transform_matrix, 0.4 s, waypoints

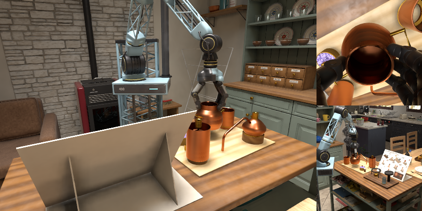R 427 453 169, 0 1 -100, -15 99 1, 77, tips 0 -50 176, 30 40 178, 0 50 178, -30 39 178. Camera 1348 331 436, -95 -13 -28, -12 99 -3
matrix: -0.989 -0.148 0.000 0.427 -0.148 0.989 0.009 0.453 -0.001 0.009 -1.000 0.169; gripper: 0.077; thumb: 0.000 -0.050 0.176; index: 0.030 0.040 0.178; middle: 0.000 0.050 0.178; ring: -0.030 0.039 0.178

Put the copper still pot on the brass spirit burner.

matrix: -0.991 -0.134 0.000 0.483 -0.134 0.991 0.006 0.320 -0.001 0.006 -1.000 0.217; gripper: 0.062; thumb: 0.000 -0.025 0.171; index: 0.030 0.027 0.176; middle: 0.000 0.031 0.176; ring: -0.030 0.027 0.176
